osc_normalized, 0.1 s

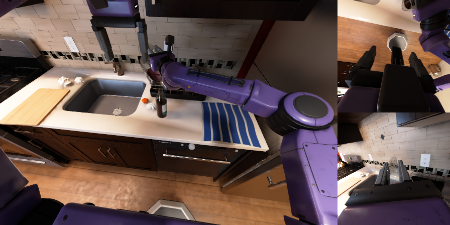R 671 145 1284, 84 54 6, 54 -84 1, 26. L 460 168 1351, 0 0 -100, 0 -100 0, 94. Camera 128 10 1505, 65 8 -75, 12 -99 0

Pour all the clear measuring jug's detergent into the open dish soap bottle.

[-0.004, -0.004, 0.004, 0.003, -0.010, 0.000, 1.00, 0.000, 0.000, 0.000, 0.000, 0.000, 0.000, -1.00]
